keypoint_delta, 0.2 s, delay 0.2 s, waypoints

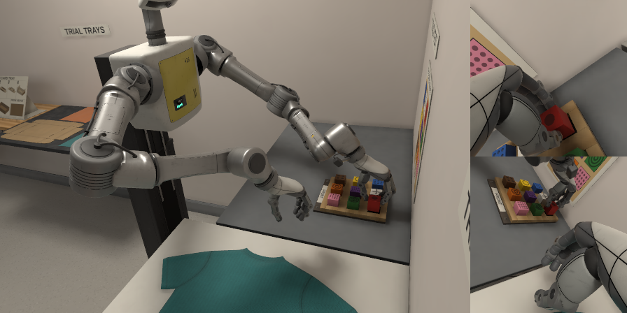R 83 616 785, -2 100 1, 96 1 27, 38, tips 14 24 134, 25 78 136, 7 78 136, -11 79 131. L 373 684 914, 3 100 -1, -91 3 40, 31, tips 15 -27 134, 25 -73 135, 7 -74 136, -11 -68 131. Base. Camera 1528, -5 47 88, 99 11 0

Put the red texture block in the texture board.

R500500501497501497506500500t500500500i499500500m500501500r500500500 L502502499512499495486499506t502479494i499513497m500507497r500499500 B501500500
